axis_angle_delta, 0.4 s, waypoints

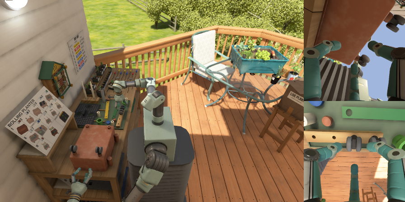R 313 -551 924, 0 0 -100, -57 -82 0, 57, tips 0 -37 147, 32 18 147, -32 19 147. L 498 79 902, -12 -99 -1, 86 -10 50, 62, tips 0 39 147, 34 -19 146, -34 -19 146. Base. Camera 110 756 1999, -5 -79 -61, -100 6 1

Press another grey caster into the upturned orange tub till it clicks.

right position: 0.0 0.1 -1.0; rotation: 0.04 -0.26 -0.96 1.3; gripper: 5.8; thumb: 0.0 0.0 0.0; index: 0.0 0.0 0.0; middle: 0.1 -0.1 0.0
left position: 0.0 0.0 0.0; gripper: 6.2; thumb: 0.0 0.0 0.0; index: 0.0 0.0 0.0; middle: 0.0 0.0 0.0
base: 0.0 0.0 0.0
